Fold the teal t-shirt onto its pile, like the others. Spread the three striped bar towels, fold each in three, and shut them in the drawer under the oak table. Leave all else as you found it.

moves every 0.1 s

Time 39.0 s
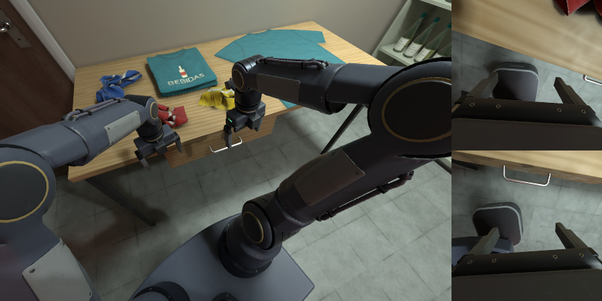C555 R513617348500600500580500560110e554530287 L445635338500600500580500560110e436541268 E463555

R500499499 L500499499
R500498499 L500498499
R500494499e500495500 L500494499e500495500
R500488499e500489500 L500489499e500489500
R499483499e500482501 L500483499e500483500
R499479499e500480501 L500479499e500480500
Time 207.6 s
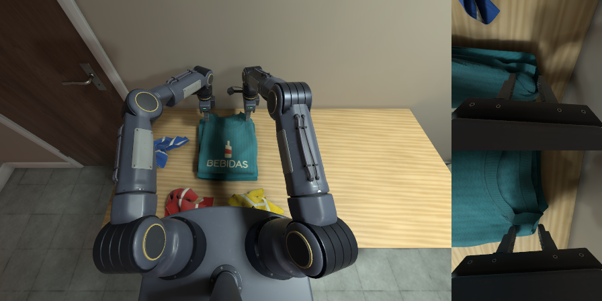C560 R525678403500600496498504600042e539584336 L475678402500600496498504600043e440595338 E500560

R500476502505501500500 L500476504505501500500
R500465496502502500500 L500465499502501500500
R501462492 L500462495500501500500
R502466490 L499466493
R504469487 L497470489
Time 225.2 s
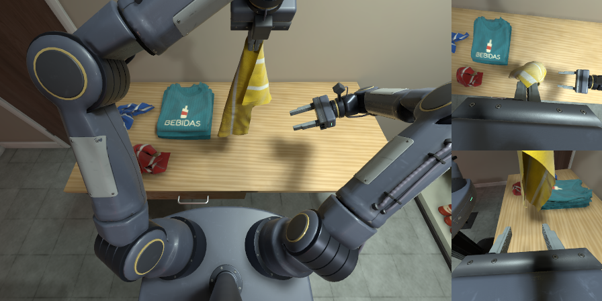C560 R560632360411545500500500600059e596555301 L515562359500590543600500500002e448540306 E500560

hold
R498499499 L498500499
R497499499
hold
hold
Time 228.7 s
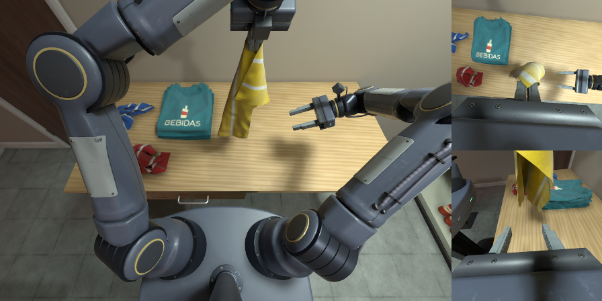C560 R559632360411545500500500600059e596555301 L514562360500590543600500500002e448541306 E500560

hold
hold
hold
hold
hold
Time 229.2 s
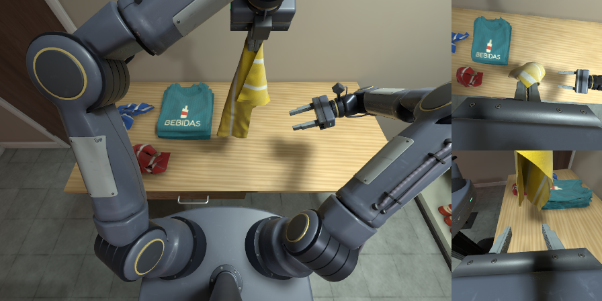C560 R559632360411545500500500600059e596555301 L514562360500590543600500500002e448541306 E500560

hold
hold
hold
hold
hold
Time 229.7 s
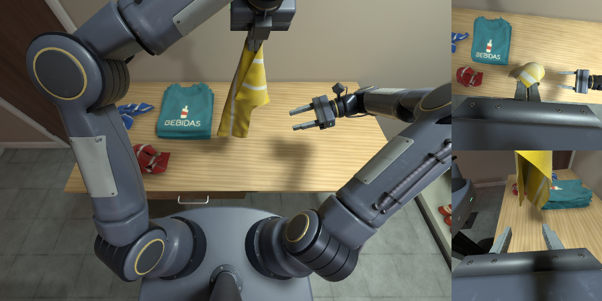C560 R559632360411545500500500600059e596555301 L514562360500590543600500500002e448541306 E500560

hold
hold
hold
hold
hold
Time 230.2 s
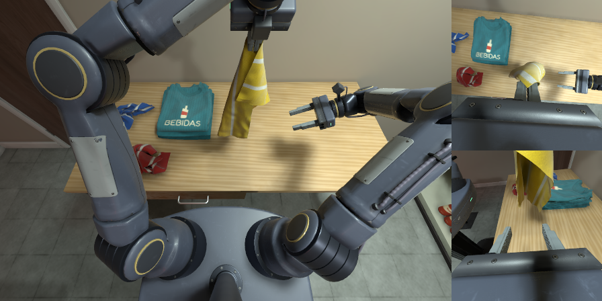C560 R559632360411545500500500600059e596555301 L514562360500590543600500500002e448541306 E500560

hold
hold
L498500498500503501500
L498500498499506502500
R499498499500500501500 L499500498499510503500
R499497499500500502500 L499500498499513504500
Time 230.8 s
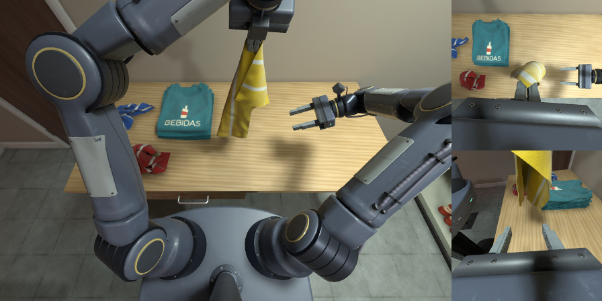C560 R559632360410544500500500600059e596555301 L514563359501591542599503490002e448541307 E500560

R499497499500500503500 L499501498499516506500e499505506
L499501498498517506500
R499498499500500502500 L499502498498518507500
R499497499500500503500 L499501498498518507500
R500497498500500503500e500502504 L499501497498518506500
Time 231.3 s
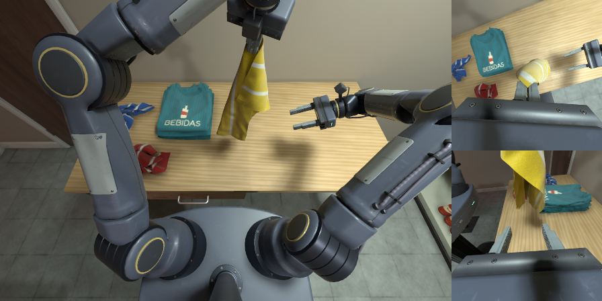C560 R559631360408540500500500600059e597556302 L515563359503592539591514460002e447542309 E500560

R500497499500500502500 L499501497498518506500
R499497499500500502500 L498502498498518506500
R498497499500500503500 L499502498498518507500
R499497499500500503500 L499501497498517507500e504500499
R499496499500500502500 L499501497498517507500
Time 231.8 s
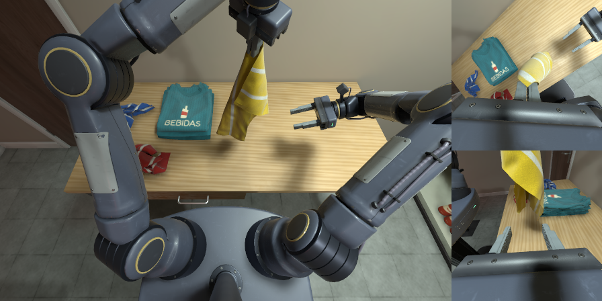C560 R560630360407536500500500600059e597557303 L515565358503594534571521433002e448543310 E500560

R499496498500500502500 L498501497498517506500
R498496498501500503500 L498502497498518506500
L498502498498518506500
R499497499500500502500 L499502498498518506500e504499498
R499497499500500502500 L499501498498518507500
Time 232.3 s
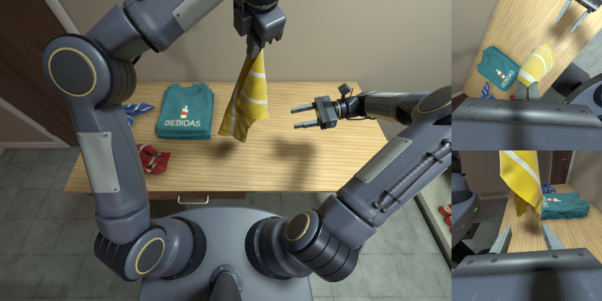C560 R559629359405532500500500600059e598558302 L515566358503596529544525414002e449543310 E500560

R499497499500500503500 L499501497498518507500
R499496499500500503500 L498502497498518506500
R498496499500500503500 L498502498498518506500e502498498
R498496499500500502500 L498502498499517506500
R499497499500500502500 L499501497499518506500
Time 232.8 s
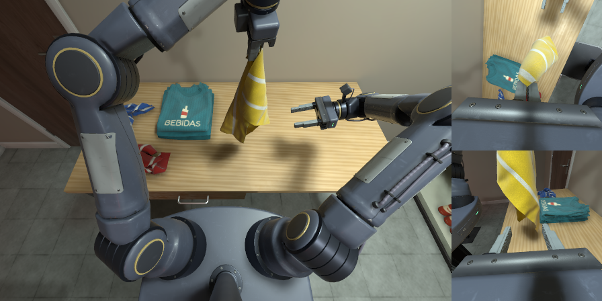C560 R559628359404527500500500600059e599559303 L514567357500597525512525404002e450543309 E500560

R499497499500500502500 L499502497498519505500e502501500
R499497499500500503500 L499502498498519504500
R498496499 L499502498499518503500
R498496499500500502500 L499502498499518503500
R497496499500500502500 L498502497499519503500
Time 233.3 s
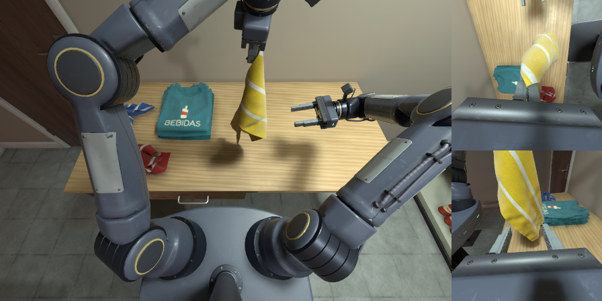C560 R559626359403523500500500600059e600560303 L515569357502597522478522405002e450543310 E500560

R498496499500500503500 L499502497498519503500
R498496499500500503500 L499502497498519503500
R497496499500500503500 L499502498498519503500
R497496498 L498502498499519503500
R496496498501500502500 L498502497499519503500
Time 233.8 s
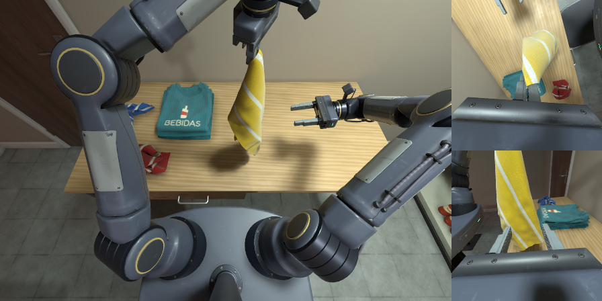C560 R558625359402519500500500600059e600561303 L514570356503598519446517417002e449545311 E500560

R497496499501500502500 L499503497499519503500e501500500
R497496499500500503500 L499503498499518504500
R497496499500500503500 L499502498499518503500e503499499
R496496499500500502500 L499502497498519503500
R496496499500500502500 L498503497498519503500
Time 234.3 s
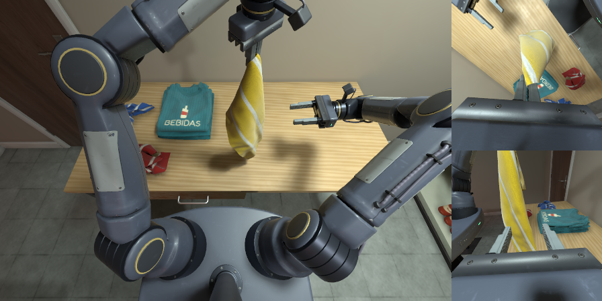C560 R557623359401515500500500600059e601561303 L515572355503599515421511440002e450544311 E500560

R496495499500500502500 L498503498499519503500
R496496499500500503500 L498503498499519503500
R496496499 L499503497499519503500e503499499
R496496498500500502500 L499503497499518504500
R496495498500500502500 L499502497499518503500
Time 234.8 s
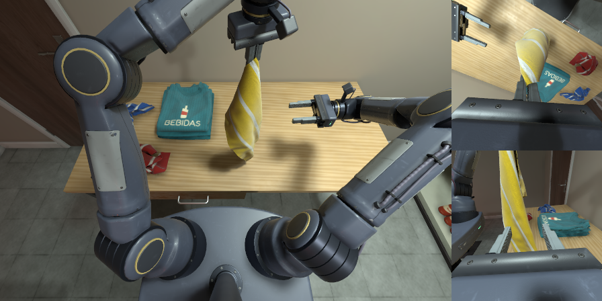C560 R555621359401510500500500600059e601561303 L515573355501599512405505468002e450545312 E500560

R496495499500500503500 L498503498498518503500
R496496499 L498503499498516503500e502501501
R497497499500500502500 L498502498499512502500
R498497499 L499500498500508501500
R498498499 L498500498500504500500e501499498
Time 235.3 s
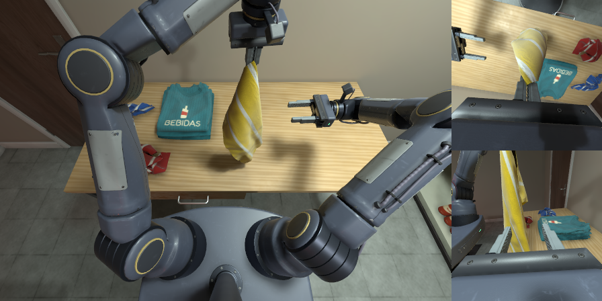C560 R554620359400507500500500600059e601562303 L514575355500600510400501490002e451545312 E500560

L499499499500502500500
hold
hold
hold
hold
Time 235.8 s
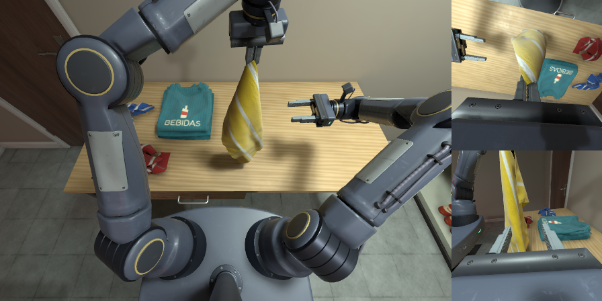C560 R554620359400507500500500600059e601562303 L514575355500600510400501491002e451545311 E500560

hold
hold
hold
hold
hold
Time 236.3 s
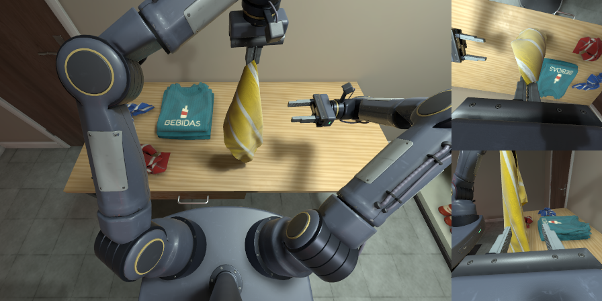C560 R554620359400507500500500600059e601562303 L514575355500600510400501491002e451545311 E500560

hold
hold
hold
hold
hold
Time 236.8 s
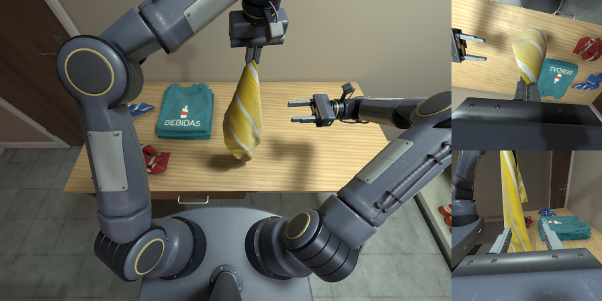C560 R554620359400507500500500600059e601562303 L514575355500600510400501491002e451545311 E500560

hold
hold
hold
hold
hold
